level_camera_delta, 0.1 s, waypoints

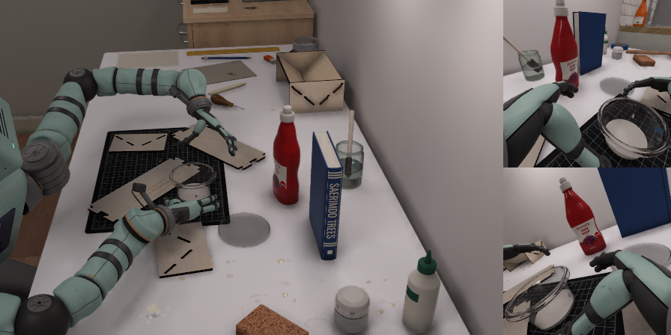R -152 800 1178, -1 32 95, 100 0 1, 81, tips 13 -17 99, 18 96 100, 3 97 101. L -128 762 1337, -25 71 -66, -94 0 35, 81, tips 12 31 89, 17 -110 89, 3 -111 91. Camera 847, -1 52 85, 100 1 0

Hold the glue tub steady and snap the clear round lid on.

R500503509500500500500t500504502i500499501m500499501 L504495494500501500500t500495504i501504504m500505504
